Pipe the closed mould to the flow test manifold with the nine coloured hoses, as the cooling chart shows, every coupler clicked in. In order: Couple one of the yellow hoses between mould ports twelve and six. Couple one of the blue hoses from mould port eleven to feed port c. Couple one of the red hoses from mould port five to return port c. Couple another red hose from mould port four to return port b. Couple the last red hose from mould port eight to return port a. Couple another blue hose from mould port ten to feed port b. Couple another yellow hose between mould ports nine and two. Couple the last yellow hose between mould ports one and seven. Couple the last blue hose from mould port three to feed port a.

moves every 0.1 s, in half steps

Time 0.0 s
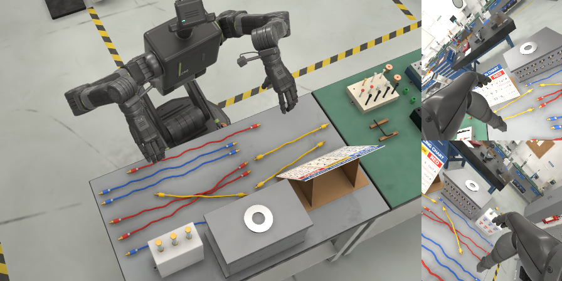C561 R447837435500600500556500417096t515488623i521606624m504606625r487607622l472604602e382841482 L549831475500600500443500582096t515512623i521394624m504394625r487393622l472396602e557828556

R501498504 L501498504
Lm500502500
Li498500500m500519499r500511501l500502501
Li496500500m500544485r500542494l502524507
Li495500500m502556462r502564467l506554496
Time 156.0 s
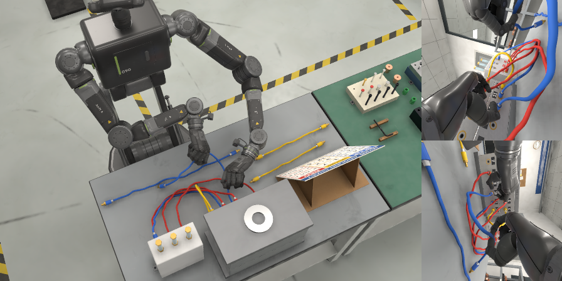C561 R478916454456569443567483428000t518537606i521552607m507545563r490543556l478542551e408891475 L515914427493558419574557534012t517472607i517433608m506457574r490460566l479461560e531886548

R486582490514502508500e491510506
R470566483514506508500e486502490
R463548474512508508500e481498483
R463536474512508508500e481502487
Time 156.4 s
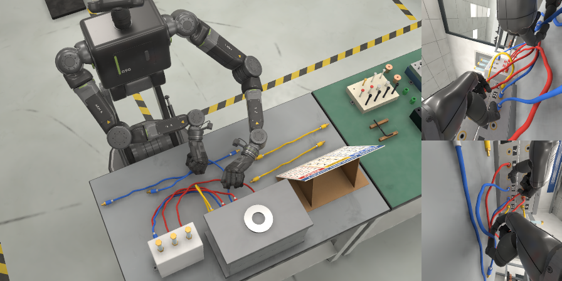C561 R474930451449570450565493424000t518537606i521552607m507545563r490543556l478542551e406892474 L515914427493558419574557534012t517472607i517433608m506457574r490460566l479461560e531886547

R468526482509506506500
R475518486507504505500
R487508494
hold
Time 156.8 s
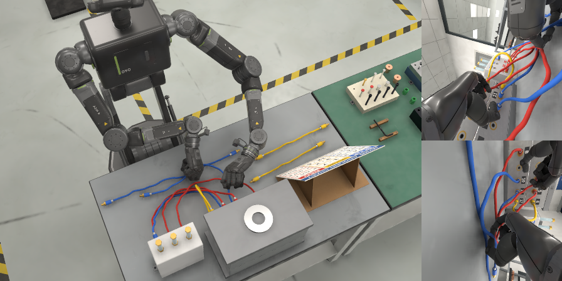C561 R469934449445571456563500422000t518537606i521552607m507545563r490543556l478542551e403893473 L515914427493558419574557534012t517472607i517433608m506457574r490460566l479461560e531886548

R496498501
hold
hold
hold
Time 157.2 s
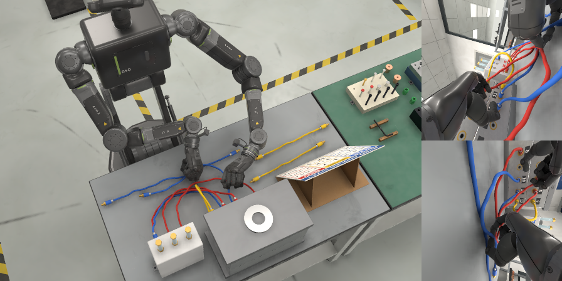C561 R469934449445571456563500422000t518537606i521552607m507545563r490543556l478542551e402893473 L515914427493558419574557534012t517472607i517433608m506457574r490460566l479461560e531886548

Rt500507497i499494496m500499502r499499502l501499501
Rt499499500i498503499m500499507r500498504l501498504
Rt499492501i497512500r500498508l500499505
Rt500490502i499513500r500499505l501498507
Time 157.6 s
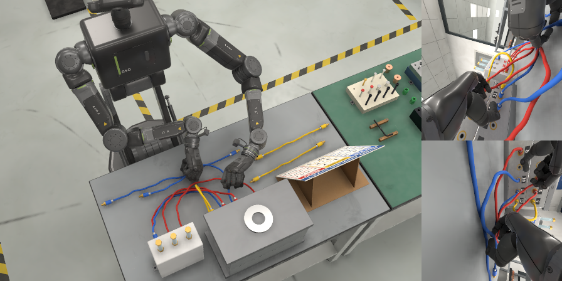C561 R469934449445571456563500422000t517535606i519556607m507544568r490541560l479540554e402893473 L515914427493558419574557534012t517472607i517433608m506457574r490460566l479461560e531886548

Rt500491502i498511501m500500502l500499505
Rt500497500i499504501m500499505r500500502l501499503
Rr500500502
Rr500500502
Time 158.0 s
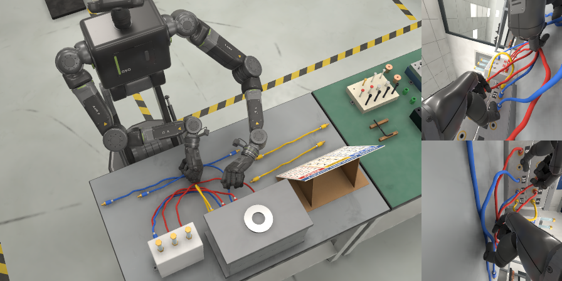C561 R469934449445571456563500422012t517527607i517566608m507543573r490541564l479539559e402893473 L515914427493558419574557534012t517472607i517433608m506457574r490460566l479461560e531886548

Rr500500502
hold
hold
hold
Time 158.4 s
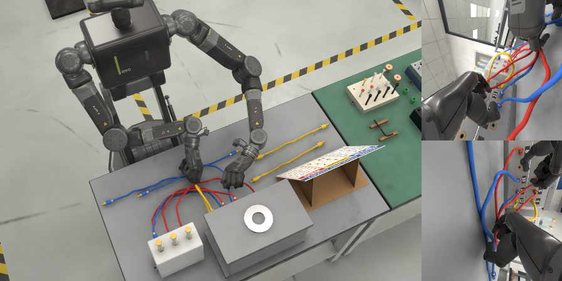C561 R469934449445571456563500422012t517528607i517566608m507543574r490541566l479539559e402893473 L515914427493558419574557534012t517472607i517433608m506457574r490460566l479461560e531886548

R503486495e508486490
R508470488e514472479
R508454488e516468475
R501450494e508474478
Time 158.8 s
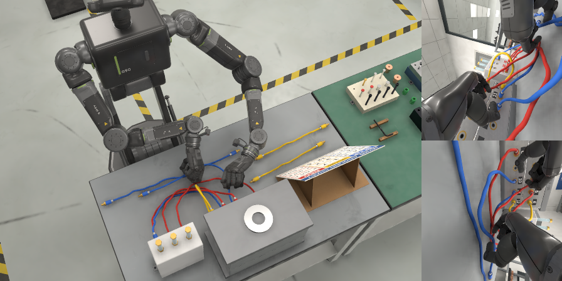C561 R470930447445571455563500422012t517528607i517566608m507543574r490541566l479539559e404889469 L515914427493558419574557534012t517472607i517433608m506457574r490460566l479461560e531886548

R487452494500506500500e500476478
R469458487500512500500e493474471
R456472482500516500500e485482472
R449486479500518500500e477490476
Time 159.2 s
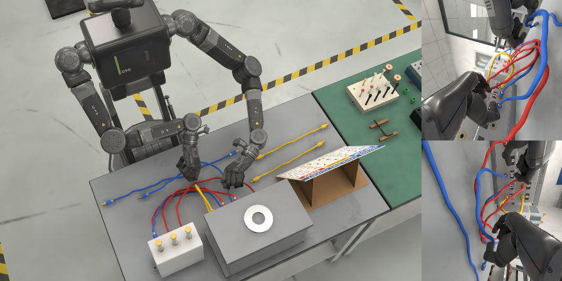C561 R465922445443571459558499418012t517528607i517566608m507543574r490541566l479539559e402885464 L515914427493558419574558534012t517472607i517433608m506457574r490460566l479461560e531886548

R461494487502512498500e491446453
R461496487500512500500e506396434
R460494483500514502500e504408446
R456496480500516502500e489458472
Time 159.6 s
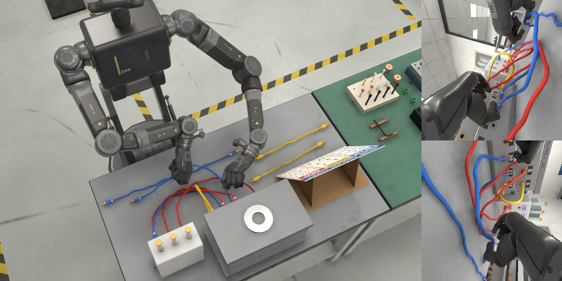C561 R457921441439571464550499413012t517528607i517566608m507543574r490541566l479539559e401871454 L515914427493558419574557534012t517472607i517433608m506457574r490460566l479461560e531886548

R454498482502516500500e480480479
R452496481500516500500e479474477
R452494481500516500500e483466477
R454496482500516500500e482466479
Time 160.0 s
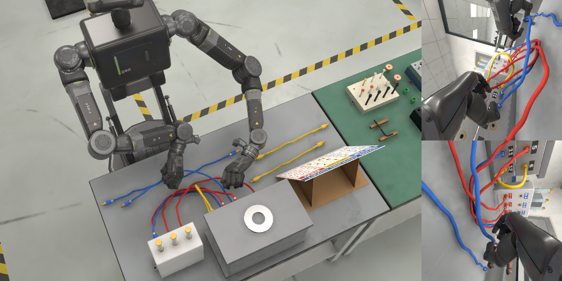C561 R448921438436571471541500409012t517528607i517566608m507543574r490541566l479539559e397866449 L515914427493558419574557534012t517472607i517433608m506457574r490460566l479461560e531886548

R456496482500516500500e483472483
R458496481500514500500e481478485
R459496485500514500500e481482487
R461496485500514500500e481484487
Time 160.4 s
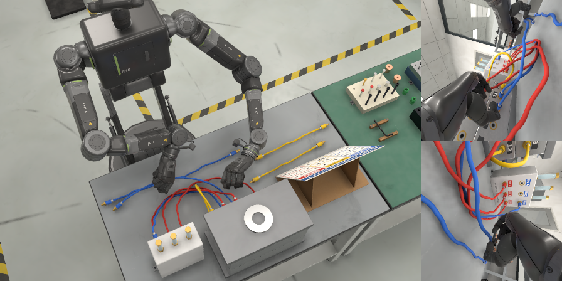C561 R440921434433571478531499405012t517528607i517566608m507543574r490541566l479539559e393861446 L515914427493558419574557534012t517472607i517433608m506457574r490460566l479461560e531886548

R463496487500512500500e482486489
R465498486500512500500e480488490
R467498488502510500500e482492493
R472506489502510500500e485498495
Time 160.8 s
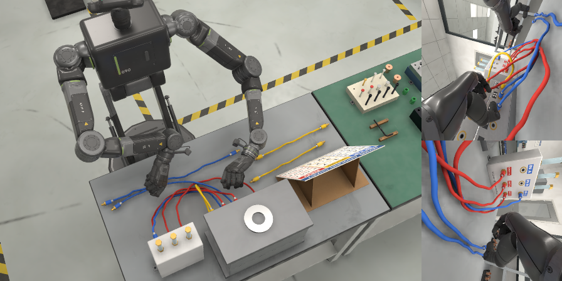C561 R433921432432571483523500403012t517528607i517566608m507543574r490541566l479539559e389859444 L515914427493558419574557534012t517472607i517433608m506457574r490460566l479461560e531886548

R476512492500510500500
R483518495
R489520498500504500500
R496516499500502500500
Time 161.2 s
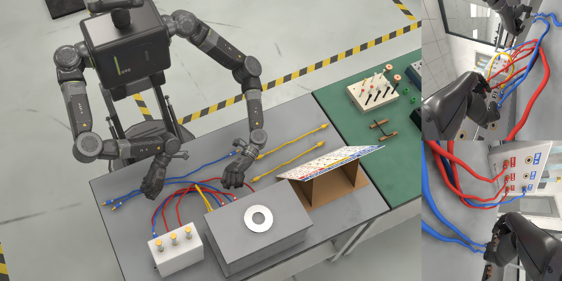C561 R430924430431571487519500402012t517528607i517566608m507543574r490541566l479539559e387860444 L515914427493558419574557534012t517472607i517433608m506457574r490460566l479461560e531886548

hold
hold
hold
R492480500500494500500
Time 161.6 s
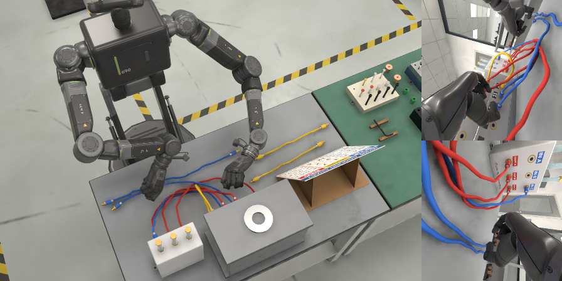C561 R430925430431571487518500402012t517528607i517566608m507543574r490541566l479539559e387861444 L515914427493558419574557534012t517472607i517433608m506457574r490460566l479461560e531886548

R481462495500488500500e477462484
R459462485500478500500e451450477
R439478479500468500500
R424494476500462500500
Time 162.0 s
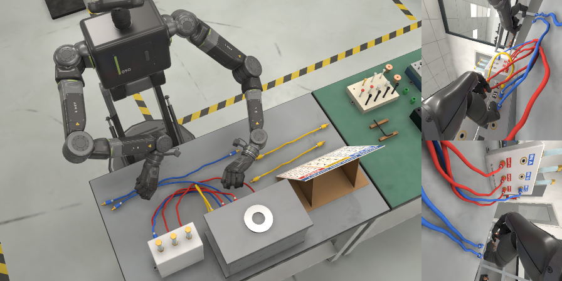C561 R423919427433571477532500405012t517528607i517566608m507543574r490541566l479539559e378853440 L515914427493558419574558534012t517472607i517433608m506457574r490460566l479461560e531886548

R422500474500462500500
R424504476500464500500
R430508476500468500500e407470501
R439512481500472500500e420474505
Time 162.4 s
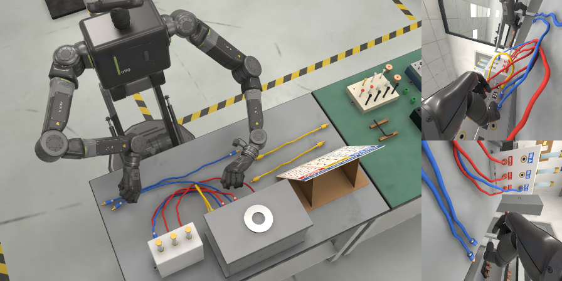C561 R409920421441571461554500416012t517528607i517566608m507543574r490541566l479539559e358847439 L515914427493558419574557534012t517472607i517433608m506457574r490460566l479461560e531886548

R450514483500476500500
R468520492500482500500
R483522495500490500500
R494516499
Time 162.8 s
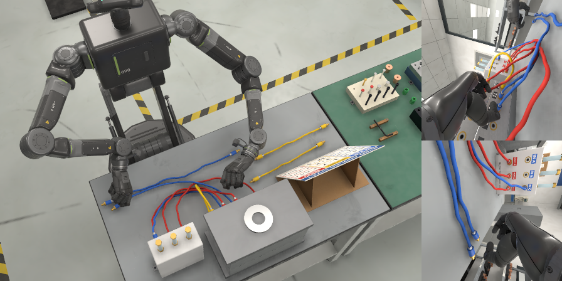C561 R402924419446571454565500424012t517528607i517566608m507543574r490541566l479539559e349846440 L515914426493558419574557534012t517472607i517433608m506457574r490460566l479461560e531886548

hold
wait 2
R498498502
hold
R498504500502500502500
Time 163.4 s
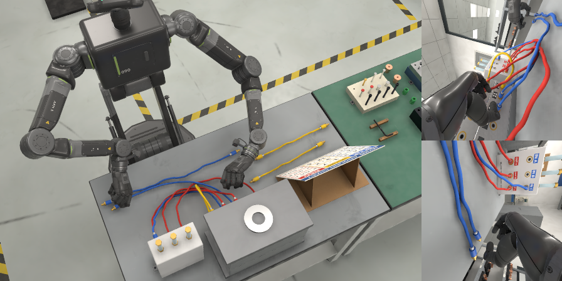C561 R402925418446571454565500424012t517528607i517566608m507543574r490541566l479539559e349846440 L515914426493558419574557534012t517472607i517433608m506457574r490460566l479461560e531886548

R498514498505500503500
R497522496507500507500
R497524494507500507500
R499522494507500507500
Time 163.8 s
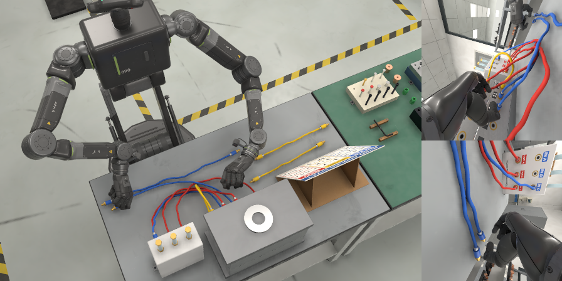C561 R402929418444570457565506424012t517528607i517566608m507543574r490541566l479539559e350848440 L515914426493558419574557534012t517472607i517433608m506457574r490460566l479461560e531886548

R500520498507500505500e514502497
R500520502507500505500
R500518500507500505500
R500516498505500505500
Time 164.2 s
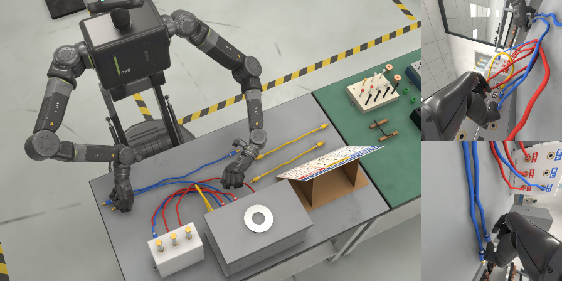C561 R402934417441570461564512425012t517528607i517566608m507543574r490541566l479539559e352849440 L515914426493558419574557534012t517472607i517433608m506457574r490460566l479461560e531886548

R503510495
R503508495
R504506497
R502504498
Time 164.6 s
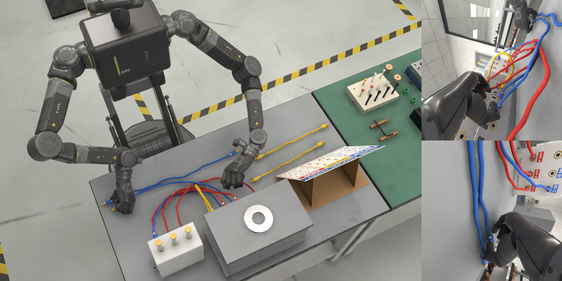C561 R402936416440570461564514425012t517528607i517566608m507543574r490541566l479539559e354850440 L515914426493558419574557534012t517472607i517433608m506457574r490460566l479461560e531886548

hold
hold
hold
Rt500505500i500495500
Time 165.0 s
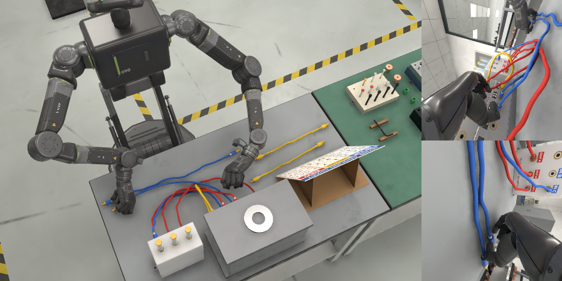C561 R403936416440570461564513425011t517528607i517565608m507543574r490541566l479539559e354850440 L515914427493558419574557534012t517472607i517433608m506457574r490460566l479461560e531886548

hold
hold
Ri501495500
Rt500502500i500495500
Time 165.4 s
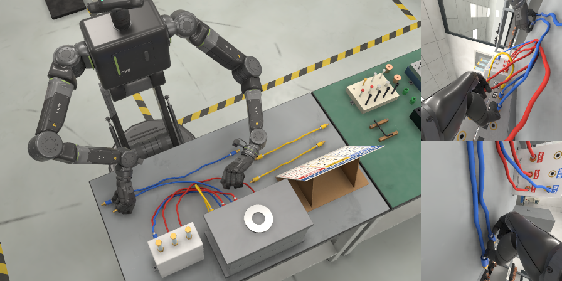C561 R403936416440570461564513425005t517532607i518560608m507543574r490541566l479539559e354850440 L515914426493558419574557534012t517472607i517433608m506457574r490460566l479461560e531886548

Rt500497500i500499500
Rt501503497i501496497m500501499r500500499l500500499
Rt501509495i502491494m500500497r500500497l500500498
Rt502513493i503488493l501500497
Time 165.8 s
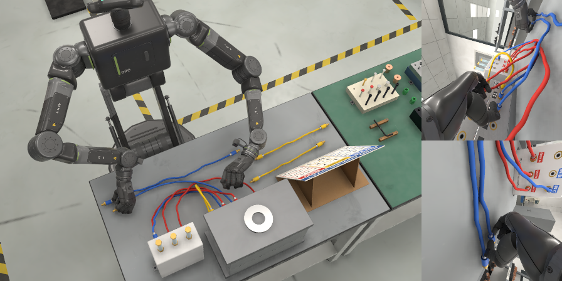C561 R403936416440570461564513425004t518532606i518559607m507544573r490541565l479539558e354850440 L515914426493558419574557534012t517472607i517433608m506457574r490460566l479461560e531886548

Rt501507497i502492496m500500497r500500497
R498500502502500500500t501508496i501491495m500500497r500500497l501501497
Rt501509496i500490494m500500497
Rt501511494i501488493m500500497r500500497l500500498
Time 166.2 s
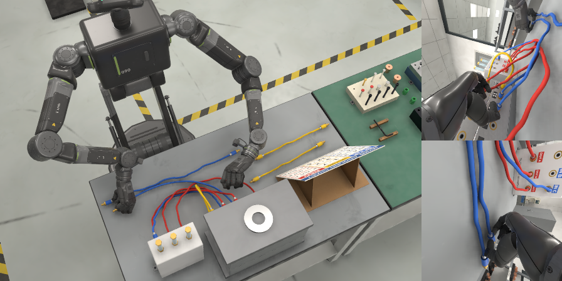C561 R403936416440570462564514425004t518533606i518559607m507543569r490541561l479540555e354850440 L515914427493558419574557534012t517472607i517433608m506457574r490460566l479461560e531886548

Rm500500497r500500497l500500498
R498500500m500500497l500500498
Rm500500497r500501497l500501498
hold
hold
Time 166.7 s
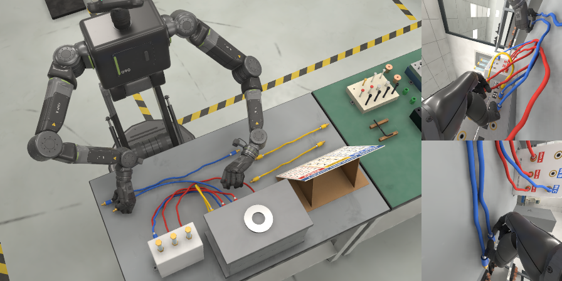C561 R403936416440570462564514425004t518533606i518559607m507543564r490541557l479540552e354850440 L515914427493558419574557534012t517472607i517433608m506457574r490460566l479461560e531886548

R498476502501496504500m500501498r499501499l500501499e488490500
R500452502503488507500e474484503
R510434498506480511500t500509495i502490494r499501499
R519434494511474516500t499505497i501494497m500501499r500501499l500501499
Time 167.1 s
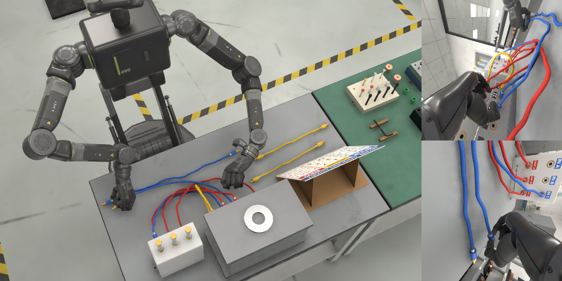C561 R404927416440568458570520432004t518533606i518559607m507544563r490542556l478541551e350847440 L515914426493558419574557534012t517472607i517433608m506457574r490460566l479461560e531886548

R535436489512470522500t499503498i501495498
R546444487512468522500i501495497
R556452485510466522500
R560456483508466521500i501494497
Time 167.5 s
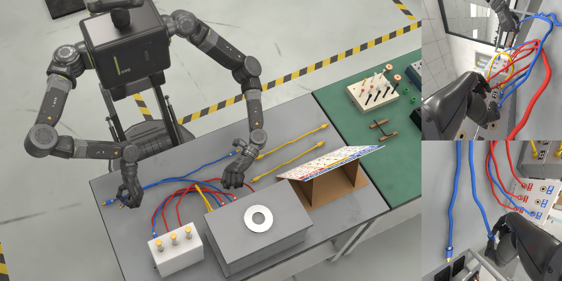C561 R414917413440562450579537451004t518533606i518559608m507545562r490543556l478542550e355838439 L515914426493558419574557534012t517472607i517433608m506457574r490460566l479461560e531886548

R564458482508466521500e550460495
R566458482508466519500t500505497i501493496e550462497
R565458480505464517500t500506496i502491495e547464499
R565458480503464514500t500508495i502490494
